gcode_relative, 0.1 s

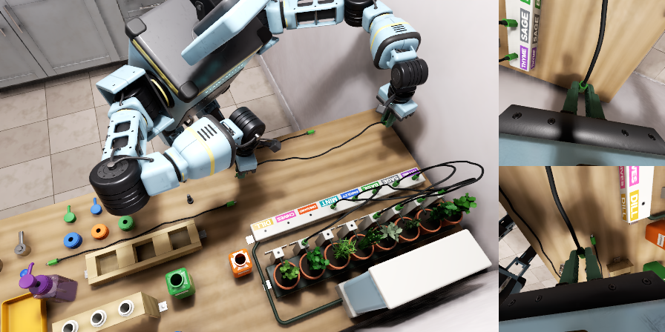R 383 -161 1001, 0 -11 -99, 85 -53 6, 13. L 603 298 1004, 9 7 -99, -94 33 -6, 13. Base. Camera 684 -471 1833, -31 36 -88, 73 68 2

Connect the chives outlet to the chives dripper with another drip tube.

T1 G91 G1 X4.0 Y-4.6 Z3.0 A1.0 B-2.0 C-2.7 S0.2
T2 G91 G1 X2.8 Y-8.7 Z5.5 A-2.1 B-0.5 C2.9 S0.2
